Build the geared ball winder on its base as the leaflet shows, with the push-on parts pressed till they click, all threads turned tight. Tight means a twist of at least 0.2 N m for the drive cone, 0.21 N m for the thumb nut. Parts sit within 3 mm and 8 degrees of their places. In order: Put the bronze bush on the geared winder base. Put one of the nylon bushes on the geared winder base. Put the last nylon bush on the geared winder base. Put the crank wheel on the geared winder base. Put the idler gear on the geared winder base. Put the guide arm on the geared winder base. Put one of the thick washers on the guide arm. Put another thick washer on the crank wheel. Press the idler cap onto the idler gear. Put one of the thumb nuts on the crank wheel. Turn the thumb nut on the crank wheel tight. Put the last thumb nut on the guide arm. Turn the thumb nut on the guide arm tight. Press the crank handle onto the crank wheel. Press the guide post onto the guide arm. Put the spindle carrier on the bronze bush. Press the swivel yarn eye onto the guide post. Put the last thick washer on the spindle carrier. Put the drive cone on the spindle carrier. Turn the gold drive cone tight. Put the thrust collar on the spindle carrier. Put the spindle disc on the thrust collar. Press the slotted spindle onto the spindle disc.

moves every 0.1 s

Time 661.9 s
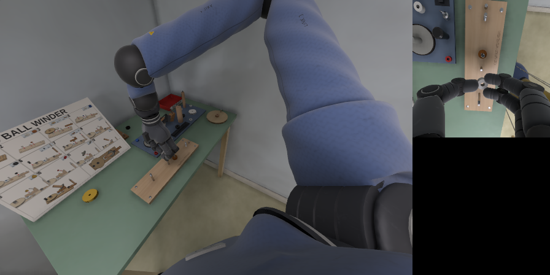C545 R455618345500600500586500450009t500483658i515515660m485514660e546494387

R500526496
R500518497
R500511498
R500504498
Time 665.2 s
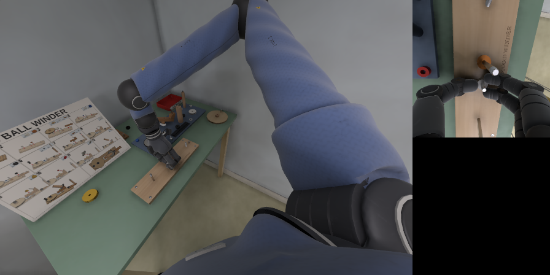C545 R455638347514599495585485450009t500483658i515514660m485514660e533508392

Rt500498500i500503500m500502500
Rt500496500i500504500m500504500
R499499498t500495500i500505500m500505500
Rt500495500
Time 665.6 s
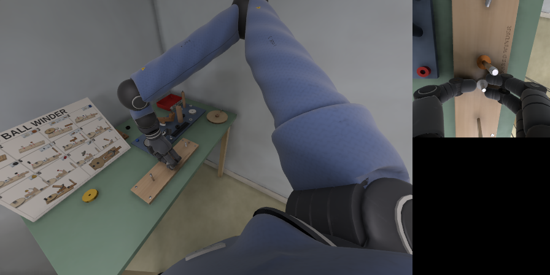C545 R455638347514599495585485450017t500479658i515518660m485518660e533508392

hold
Rt500497501
R500499499t500498501
R500496499
R500490499
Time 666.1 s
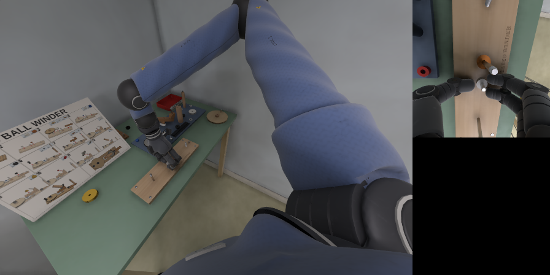C545 R455637347514599495585486450021t500476658i515520660m485520660e533508392

R499482499t500501500i500501500m500501500
R499475499
R498469503500499500500t500502500e509478492
R496464510500498500500e509463485
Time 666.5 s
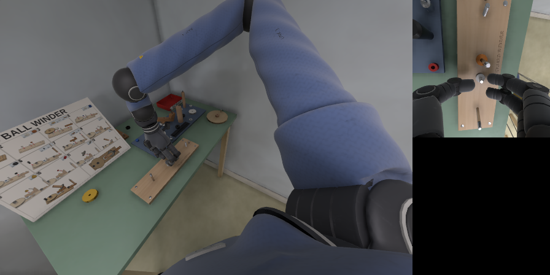C545 R455628348514599495586486451021t500477658i515520660m485520660e536501389

R491467523501496502500e509461483
R486477538501494503500e510477490
R483488550501492504500e509494498
R481496556501491504500e505503502
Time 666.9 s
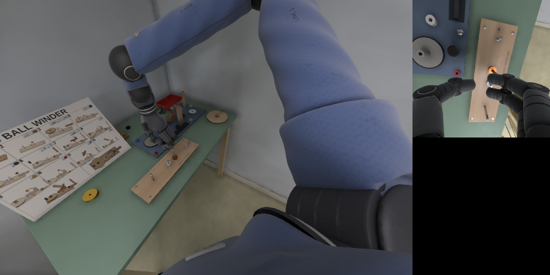C545 R450618363510599497590489458020t500478658i515521660m485521660e539490385

R480499558502491504500e501506503
R480500557502492504500
R481501555502492505500e500516508
R482504551502491505500
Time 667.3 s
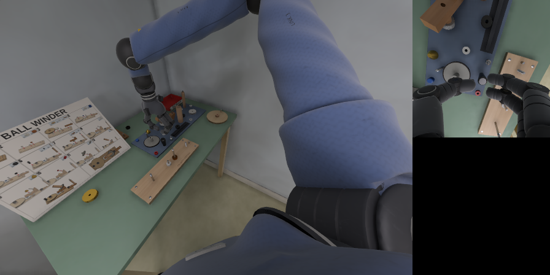C545 R443618385506600498595494468020t500478658i515521660m485520660e539493386

R485511543502492504500
R489521530502494503500
R493527517502497503500
R497527506
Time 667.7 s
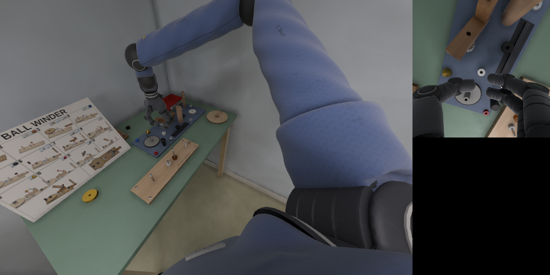C545 R437626402501600499598499478020t500478658i515521660m485520660e537500389

R500521501
R500514498501500500500
R499507498
R499503498
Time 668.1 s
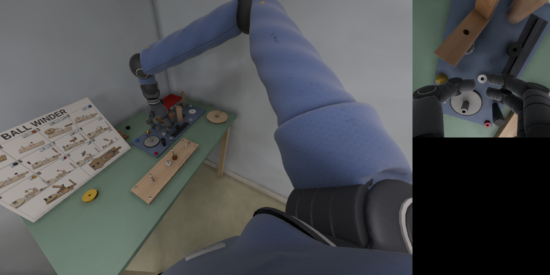C545 R436633402500600500598500478020t500478658i515521660m485520660e536505391

hold
hold
hold
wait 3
R500506499
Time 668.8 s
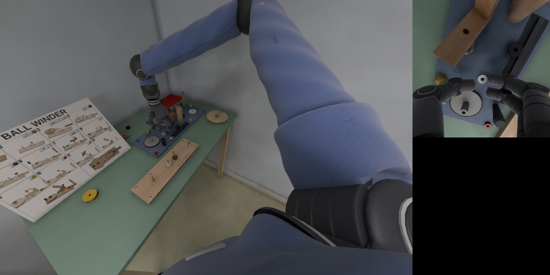C545 R437633402500600500598500478020t500478658i515521660m485520660e536505391

R500513499
R500515499
R500511499e497507502
R500505499
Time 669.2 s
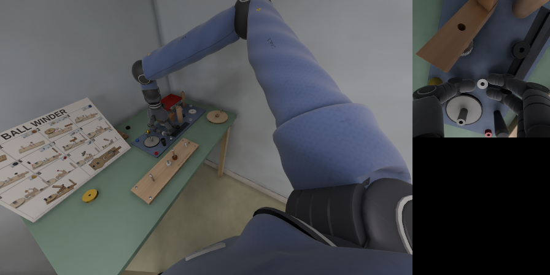C545 R437639402500600500598500478020t500478658i515521660m485520660e535508392

hold
hold
Rt500504500i500496500m500496500
R500499499t500505500i500495500m500495500
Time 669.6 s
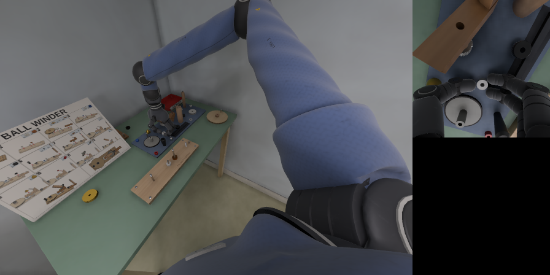C545 R437640402500600500598500478017t500479658i515519660m485519660e535508392

Ri500495500m500495500
R500499499500499500500t500504500i500495500m500495500
Rt500503500i500496500m500496500
Rt500499499i500499499m500499499
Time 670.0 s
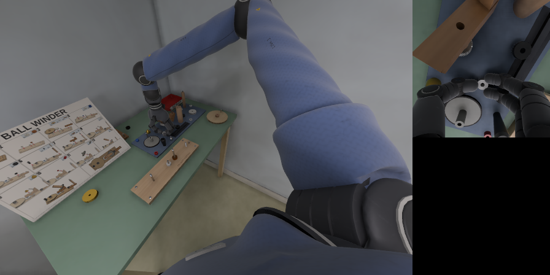C545 R437640403500600500598500479010t500483659i515515661m485515661e535508392

Rt500501498i500499498m500498498
Rt500503497i500497497m500497497
Rt500502499i500499499m500499499
R499498498t500503500i500498500m500498500
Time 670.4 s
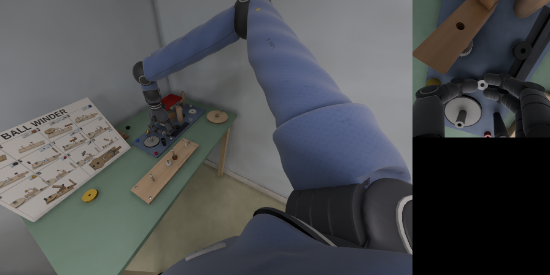C545 R437640403500600500598500479010t500483657i515515659m485515659e535508392

Rt500502500
Rm500497499
R500499499t500503499i500497499
hold
hold
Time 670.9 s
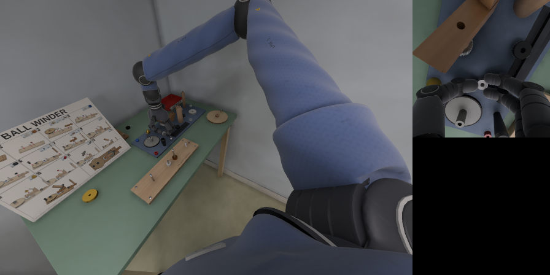C545 R437640402500600500598500479009t500483658i515514660m485515660e535508392

R500493499
R500486499
R499478499
R499472497
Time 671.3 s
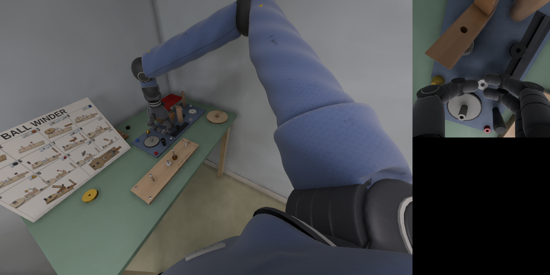C545 R437636402500600500598500479009t500483658i515514660m485515660e536505391

R500467492
R501464484500499500500
R503471468500497500500e506481492
R505481454500496499500e505484493
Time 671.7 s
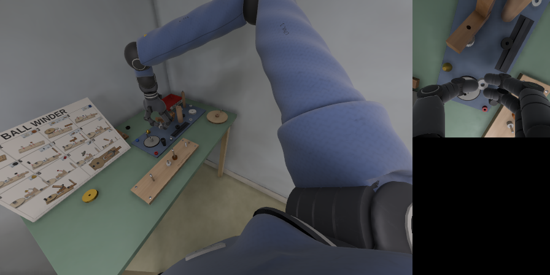C545 R437623398499600500598501480009t500483658i515514660m485515660e540497388

R505490444499496499500m500496498e502491496
R505495439499496500500i500497498e501495498
R507499437499496500500i500496498e498498499
R507499437499496500500t500504498m500495498e495498498
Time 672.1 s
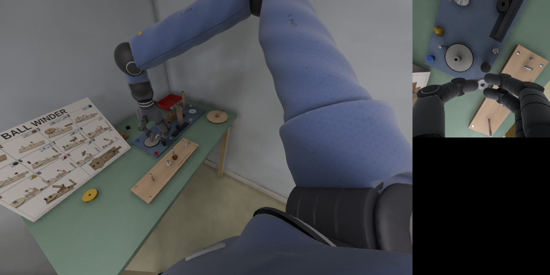C545 R440619371499600501599501487009t500483658i515514660m485515660e540493386

R506499438499496499500e491497498
R506499438499495499500e486497497
R506499441499495500500e486497497
R505499447499496500500e486497497
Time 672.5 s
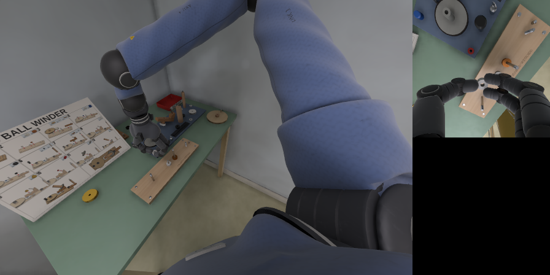C545 R443620347500600501600500493009t500483658i515514660m485515660e535490384

R504499454498496500500e486498497
R504499460498496499500e487499498
R503499467499496499500
R502499474499495500500t500503499m500496498
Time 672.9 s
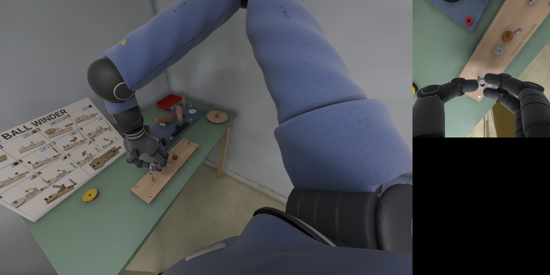C545 R445620330500600501600500499009t500483658i515514660m485515660e528488383

R501499481499495500500t500502499i500497499
R501499487499496500500
hold
R500499497
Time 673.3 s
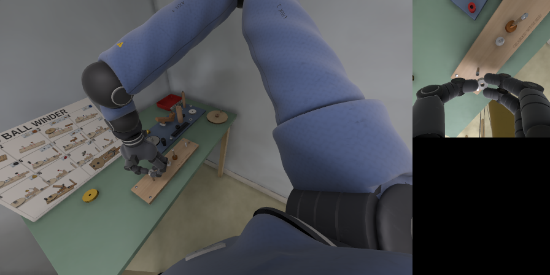C545 R446620325500600500600500505009t500483658i515514660m485514660e525488382

hold
hold
hold
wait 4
R495502502501500497500
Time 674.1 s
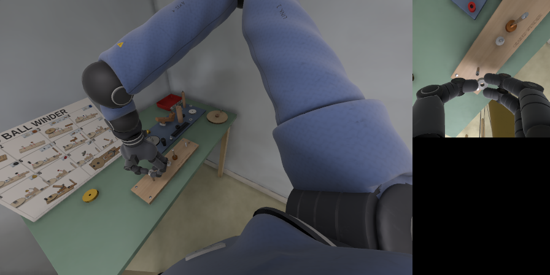C545 R445620325500600499600500504009t500483658i515514660m485514660e525488382

R490506505501500494500
R490509504501499493500
R495510502501499494500
R499508500501500496500
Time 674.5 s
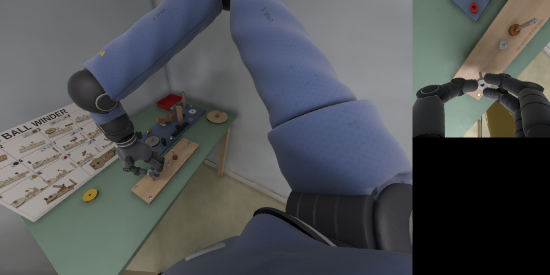C545 R443624327509600500599491505009t500483658i515514660m485514660e516490380

R500505499
R500503499
R500503499
hold
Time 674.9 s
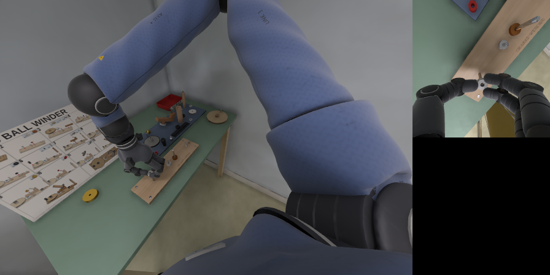C545 R443625327510599501599490505009t500483658i515514660m485514660e514491381

Rt500503499
R499500499i500497498m500496497
Rt500504499
Rm500495497
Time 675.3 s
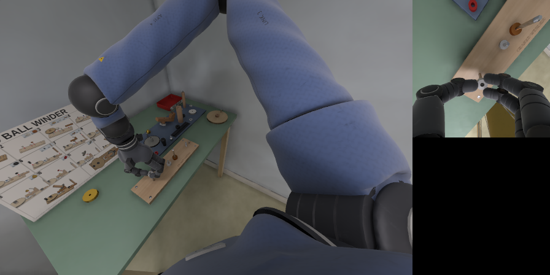C545 R443626327510599501599490505009t500483658i515514660m485514660e514491381

hold
R500502499
R500507498e499504502
R500512499e496508502
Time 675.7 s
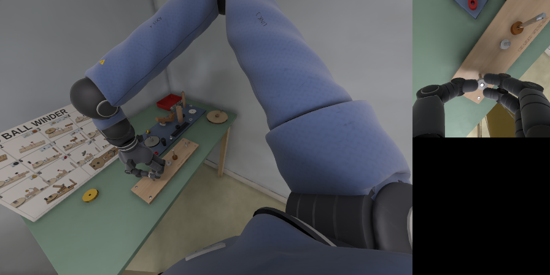C545 R443628327510599501599490505009t500483658i515514660m485514660e513492381

R500516499e495512504
R500518499t500502499i500498499m500496498e494515506
R500518499t500503499e495515506
R500515499
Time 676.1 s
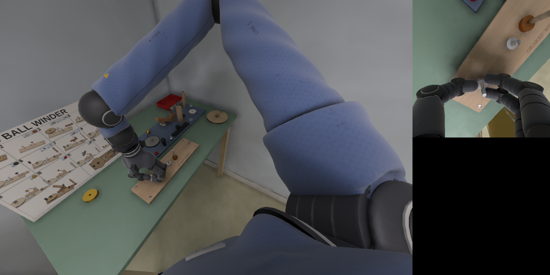C545 R443636327510599501599490505009t500483658i515514660m485514660e510497382

R500511498
R500506499t500504498i500497498
Rm500495497
hold
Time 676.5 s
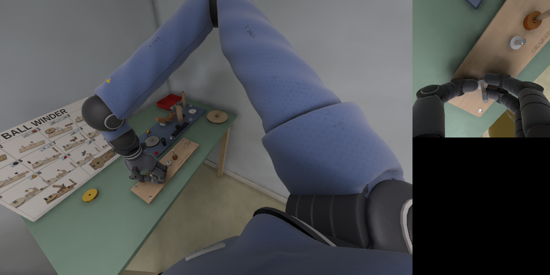C545 R443638327510599501599490505009t500483658i515514660m485514660e509499383

hold
Rt500502499i500498499m500498499
Rt500501500i500499500m500500501
Rt500498500i500502500m500502500
Rt500497500i500503500m500503500
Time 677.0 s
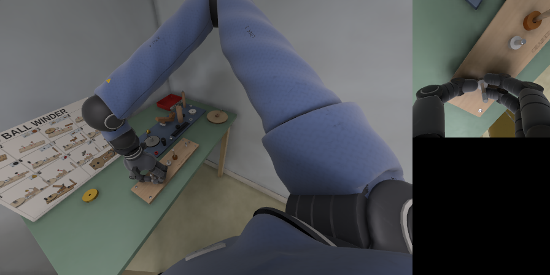C545 R443638327510599501599490505010t500482659i515514660m485515660e509499383

Rt500496500i500505500m500505500
Rt500495500i500506500m500505500
Rt500497500
Rt500499500
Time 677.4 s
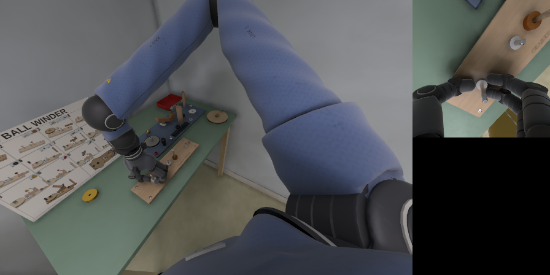C545 R443638327510599501599490505020t500477659i515520660m485520660e509499383

hold
hold
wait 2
R500492498t500497500i500504500m500504500
R500484498
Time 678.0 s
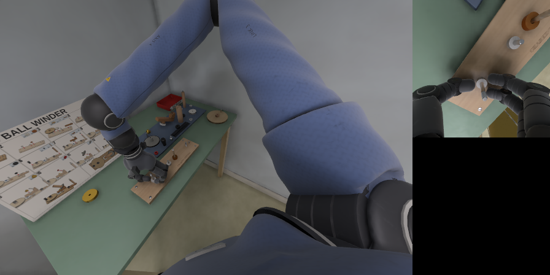C545 R443636326510599501599490505023t500476659i515522660m485522660e509499383

R499475499i500503500
R499469500500501500500
R502462504500505500500e523476495
R507460511500511500500e533476497
